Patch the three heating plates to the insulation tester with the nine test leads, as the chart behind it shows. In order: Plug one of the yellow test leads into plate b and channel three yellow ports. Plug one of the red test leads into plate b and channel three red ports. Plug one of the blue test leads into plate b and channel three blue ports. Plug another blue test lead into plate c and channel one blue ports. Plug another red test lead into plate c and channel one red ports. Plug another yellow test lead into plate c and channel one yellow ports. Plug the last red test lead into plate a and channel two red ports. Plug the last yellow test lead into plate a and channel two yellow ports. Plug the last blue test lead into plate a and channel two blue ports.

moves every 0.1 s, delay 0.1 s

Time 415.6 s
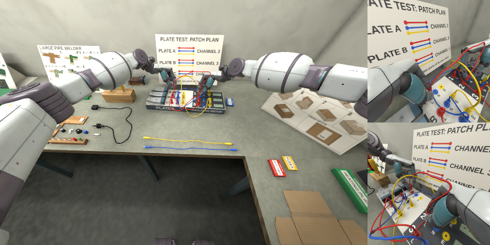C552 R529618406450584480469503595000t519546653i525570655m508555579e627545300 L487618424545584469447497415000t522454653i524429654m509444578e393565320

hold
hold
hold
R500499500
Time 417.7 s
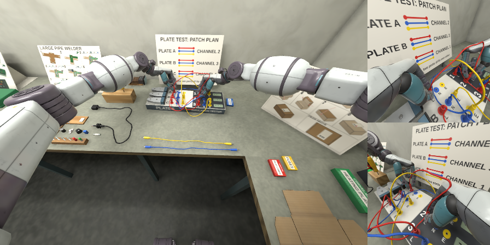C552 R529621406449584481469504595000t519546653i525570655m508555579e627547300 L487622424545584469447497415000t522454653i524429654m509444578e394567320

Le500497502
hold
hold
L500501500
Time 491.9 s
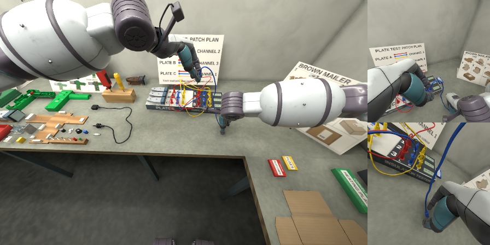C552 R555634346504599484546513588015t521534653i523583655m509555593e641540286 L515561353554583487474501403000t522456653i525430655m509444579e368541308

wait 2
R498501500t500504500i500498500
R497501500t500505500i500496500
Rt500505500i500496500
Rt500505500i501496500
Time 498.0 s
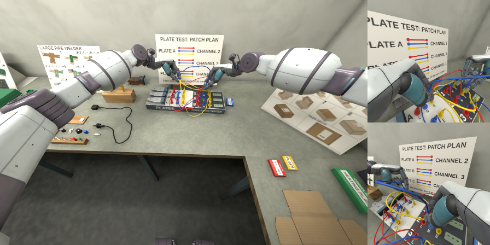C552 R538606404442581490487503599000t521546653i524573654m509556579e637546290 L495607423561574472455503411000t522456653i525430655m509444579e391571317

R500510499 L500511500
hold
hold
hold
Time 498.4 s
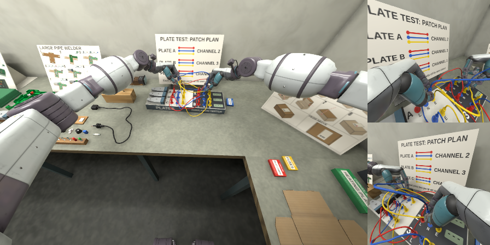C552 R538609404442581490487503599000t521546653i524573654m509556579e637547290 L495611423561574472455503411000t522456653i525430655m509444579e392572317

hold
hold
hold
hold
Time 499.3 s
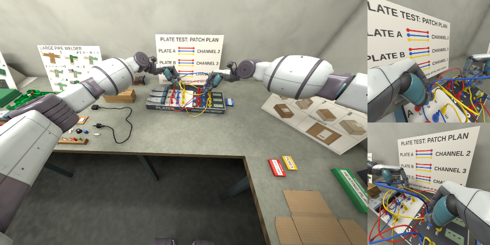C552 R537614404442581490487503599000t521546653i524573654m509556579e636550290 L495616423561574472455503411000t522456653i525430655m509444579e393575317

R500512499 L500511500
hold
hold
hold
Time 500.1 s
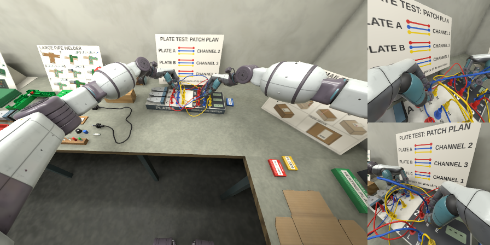C552 R537618404442581490487503599000t521546653i524573654m509556579e636552290 L495619423561574472455503411000t521456653i524430655m509444579e393576317

hold
R501505501 L500504500
R501509501 L500508500
R500511500e499502500 L500510500
R500509500e498501502 L501508501
L501504500
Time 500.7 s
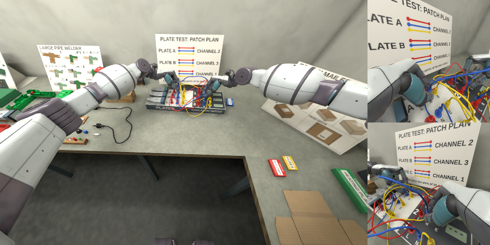C552 R537621404442581490487503599000t521546653i524573654m509556579e635553291 L495622423561574472455503411000t521456653i524430655m509444579e394577316

R501503500 L500502500
hold
L500501500
hold
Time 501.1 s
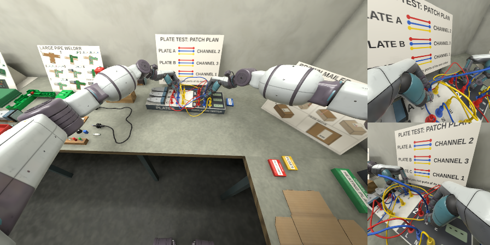C552 R538622404442581490487503599000t521546653i524573654m509556579e635553291 L495623423561574472455503411000t521456653i524430655m509444579e394578316

R500503500 L500503500
R500506500 L500505500
R500507500 L501507500
hold
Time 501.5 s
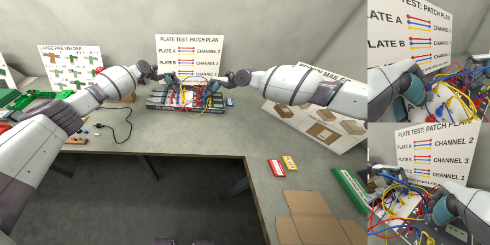C552 R538623405442581490487503599000t521546653i524573654m509556579e635554291 L495623423561574472455504411000t521456653i524430655m509444579e394578317

L500505501
R500503501
hold
hold
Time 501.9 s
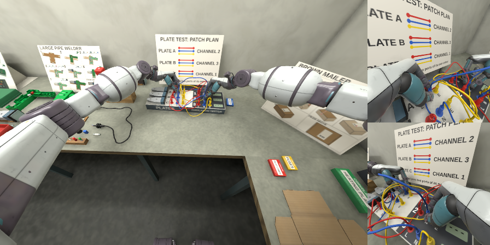C552 R538623405442581490487503599000t521546653i524573654m509556579e635554291 L495624423561574472455503411000t521456653i524430655m509444579e395578316

hold
hold
Rt502518493i503482493 Lt502481494i503519493
Rt503523491i504478491 Lt503477492i504523491
Ri504477491 Li504524490
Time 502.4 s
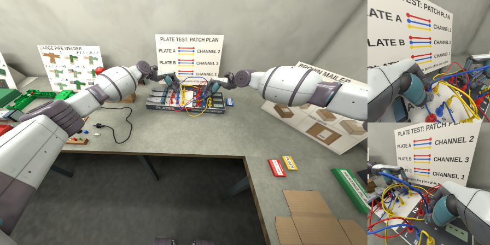C552 R538623405442581490488503599000t521547653i524572654m509556579e635554291 L495624423561574472455503411000t521456653i524430655m509444579e395578316

Lt503476491
Rt503523491
hold
hold
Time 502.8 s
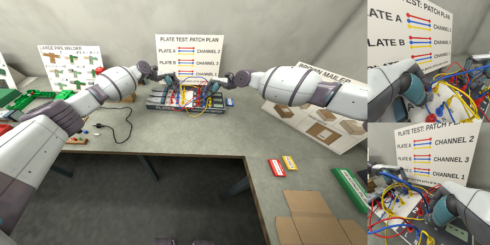C552 R538623405442581490488503599000t521547653i524572654m509556579e635554291 L495624423561574472455503411000t521456653i525431655m509444579e395578316

R500506500 L500506500
R501510500 L500510500
R501514500 L500513501
R501516501 L499516501
hold
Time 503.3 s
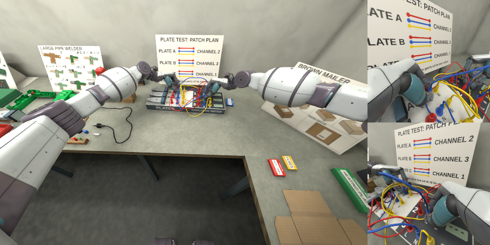C552 R538624405441581491488502599000t521547653i524572654m509556579e635556292 L495625424561574472455504411000t521456653i525430655m509444579e396580317

R500513501 L500514501
hold
hold
hold
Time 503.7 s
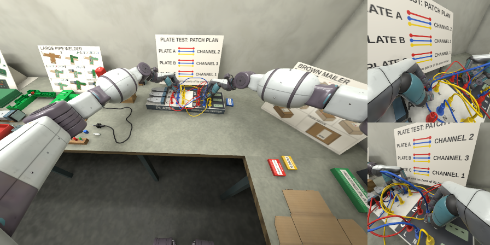C552 R538625405441581491488502599000t522547653i524572654m509556579e635556292 L495626424561574472455504411000t522456653i525430655m509444579e396580317

hold
R500504500 L500503500
R499498500 L500498500
R499497500 L501497500
L500497500
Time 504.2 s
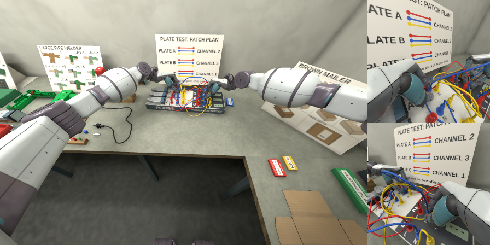C552 R538624404442581490488503599000t520547653i524572654m509556579e635555290 L495625422561574472455503411000t520456653i525430655m509444579e395579316

R500498500
hold
hold
hold
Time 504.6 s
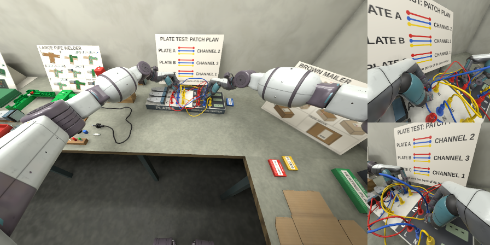C552 R538624404442581490487503599000t520547653i524572654m509556579e635555290 L495625423561574472455503411000t520456653i525430655m509444579e395579316

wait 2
Rt503517494i503483494m500500502 Lt503482494i503518493m500500502
Rt502504498i501495498m500499504 Lt502495498i500504497m500502508
Rt502493500i500504500m500498512 Lt502504501i499494500m500500508
Rt501492501i499505501m500499507 Lt502506501i499492500m500501510
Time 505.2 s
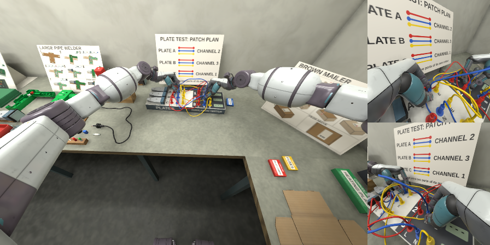C552 R538624404442581490488503599001t521543652i524574654m509554586e635555290 L495625423561574472455503411002t521458653i524427654m509445587e395579316

Rt501492501i499505501m500500505 Lt502506501i499492501
Rt500496500m499500505 Li499494500m500501504
Rt500499500i500501500m499501506 Lt500501500m500500502
R500500500t500501500m499501507 L500500500i500498500
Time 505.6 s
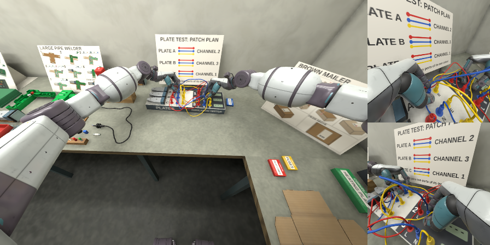C552 R538624404442581490488503599008t521538653i523578655m508554591e635555290 L495625423561574472455503411009t522463654i523420654m509446593e395579316

R499489500m500501507e502492499 L500489500t500499500
R499475501i500499500e502485501 L500474500i500500501
R499461501m500501503e504480499 L500461500i500502500e491478504
R501457499m500500501e506480497 L499456499
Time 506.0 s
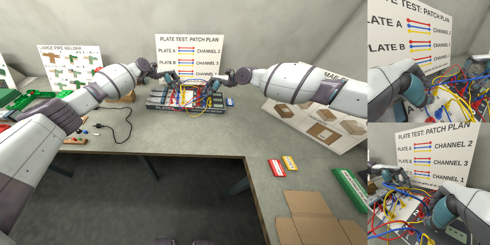C552 R538613404442581490488503599007t521538653i524578655m508555597e636550290 L495614423561574472455503411008t522462654i523421655m509446593e393575317

R508457498m500499498e509481493 L493456499i500502500
R517460496m500499497e513483488 L484458499i500501500
R529466494e517487483 L471464500
R537472492m500500498 L462471499
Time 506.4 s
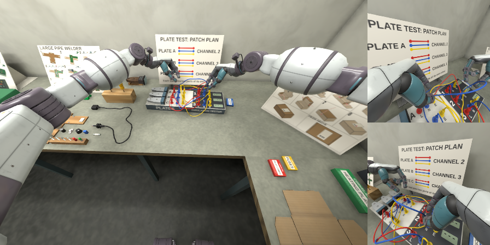C552 R544599403442581491488503599007t521538653i524577655m508554595e641543286 L489600423561574472455503411007t522462654i523422655m509446593e387566316

R537479492m500500498 L461478499
R529484493 L468484498
R516491496m500500499 L482491499
R507498499 L492497500
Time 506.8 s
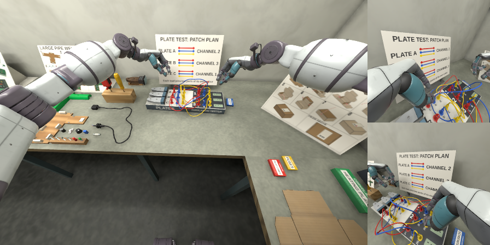C552 R556592400442581491488503599007t521538653i524577655m508554593e647542279 L476592423561574472455504411007t522462654i523422655m509446593e380564313

hold
R500500501
hold
hold
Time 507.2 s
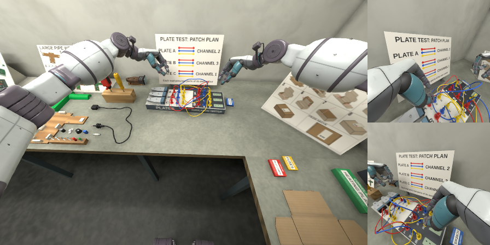C552 R556592400442581490488503599007t521538653i524577655m508554593e647542278 L476592422561574472455503411007t522462654i523422655m509446593e380564313

hold
hold
R500500500 L501500500
hold
R500499499
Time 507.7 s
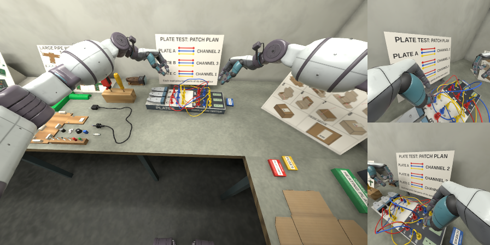C552 R556592400442581490487503599007t521538653i524577655m508554593e647542279 L476592422561574472455503411007t522462654i523422655m509446593e381564313

hold
hold
R503495490501502496500t500498500i499503500 L494494487502497505500t500503500i500497500
R506489478501504492500t500494500i499506500e512479484 L489488473503495510500t499506500i499494500e465478479
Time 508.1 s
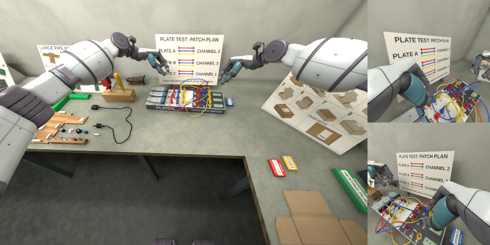C552 R556592399442581490488503599007t521538653i524577655m508554593e648541277 L476592422561574472455503411007t522462654i523422655m509446593e379563312

R508481466502505487500t500491500i499509500e516472478 L483480459505493514500t500509500i499491500e455468471
R508478460503505485500t500489500i499510499e515473476 L482478453505492516500t500510500i499490500e457466469
R509480460503505484500t500489500i498511499e515477476 L481479452506492517500t500511500i498490500e461467469
R510482462502505484500t500489500i499511500 L483481454505492517500t500511500i499489500e467469471
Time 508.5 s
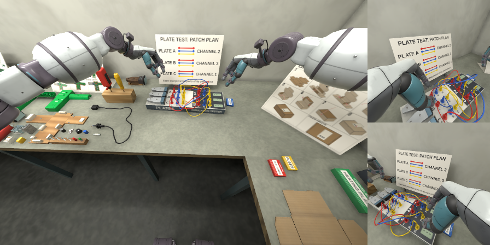C552 R559586387456590497495501600023t521528653i522588655m508554593e654531268 L469586407547587484464502407023t521472654i522411655m509446593e361550301

R510483462502505483500t500489500i499511500 L483481455505492518500t500511500i499489500
R510481461502505483500t501489500i500511500 L483480455505492518500t500511500i500489500
R509480460502505483500t500489500i500511500 L482480454505492518500t500511500i500489500
R509480460501506484500t500489500i500511500e505485487 L483480453504492518500t500511500i500490500
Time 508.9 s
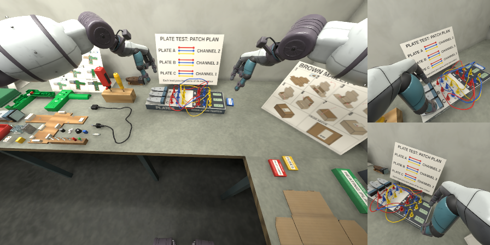C552 R564578371477597503503498600044t521514653i521602655m508554593e658525259 L461578389527596496475503403044t521486654i521397655m509446593e350540290

R508482463501505484500t500492500e504486490 L483481455504492517500
R508484466501505485500e502487493 L484482458504492517500
R507488472501504487500e500489496 L487487465503494515500
R506491478500503490500 L490489473502495512500
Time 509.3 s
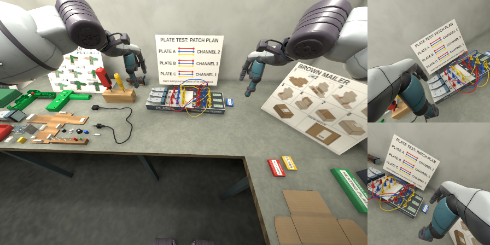C552 R567572357497600507510494599057t521505653i521611655m508554593e659521255 L452572372505600506486507401057t521495654i521389655m509446593e346535284

R503495488499502493500 L495494485
L498496495
R500501500499500499500
L500501502499500501500
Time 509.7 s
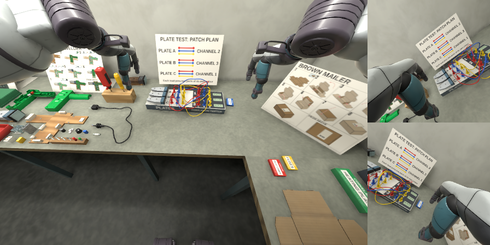C552 R569569352504600507512493599058t521504653i521611655m508554593e659519255 L450569366498600508488508401057t521495654i521389655m509446593e345533283

hold
hold
hold
hold
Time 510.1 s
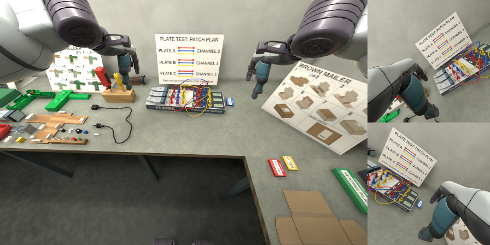C552 R569569352504600506512493599058t521504653i521611655m508554593e659519255 L450569366497600508488507401057t521495654i521389655m509446593e346533284

R500500501
hold
hold
hold
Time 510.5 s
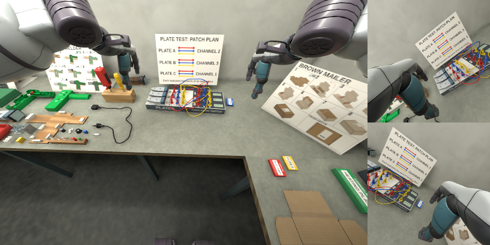C552 R569569352504600506512493599058t521504653i521611655m508554593e659519255 L450569366497600507488507401057t521495654i521389655m509446593e346533284

hold
hold
hold
hold
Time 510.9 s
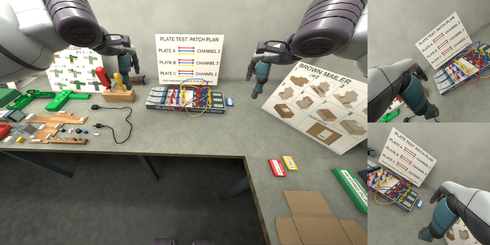C552 R569569352504600506512493599058t521504653i521611655m508554593e659519255 L450569366497600507488507401057t521495654i521389655m509446593e346533284

hold
hold
hold
hold
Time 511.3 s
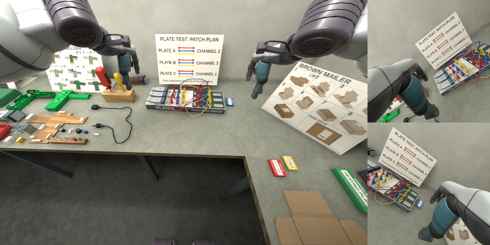C552 R569569352504600506512493599058t521504653i521611655m508554593e659519255 L450569366497600507488507401057t521495654i521389655m509446593e346533284

done
